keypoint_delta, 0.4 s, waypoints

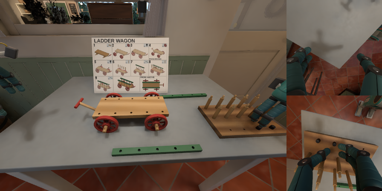R 405 252 215, 0 100 1, -95 0 -30, 20, tips 0 -19 146, 12 18 146, -12 18 146. L -396 170 223, 0 100 1, 58 0 -82, 118, tips 0 69 145, 12 -67 147, -12 -67 147. Base. Head -3 36. Camera 1051, 0 58 81, 100 0 0

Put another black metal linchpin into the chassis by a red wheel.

R501524498489500497507500503t500505500i500495500m500496500 L501501500497500504502500497t500500500i500500500m500500500 B500500500 E496498
